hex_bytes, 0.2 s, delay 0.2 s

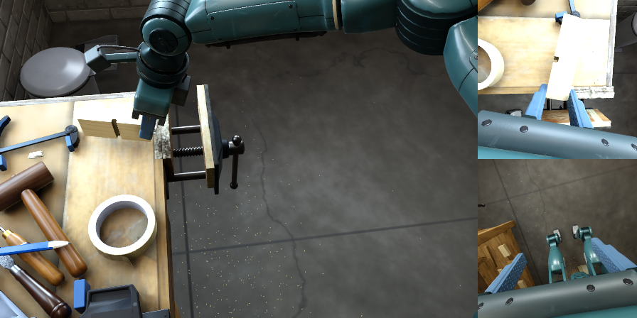R 449 395 385, 0 100 0, 99 0 14, 110. L -124 538 423, -26 97 2, 8 0 100, 34. Camera 1483, 3 83 55, 100 -4 0

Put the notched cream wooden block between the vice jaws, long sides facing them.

80080080080080080000076F7CE73D717806B33FFF
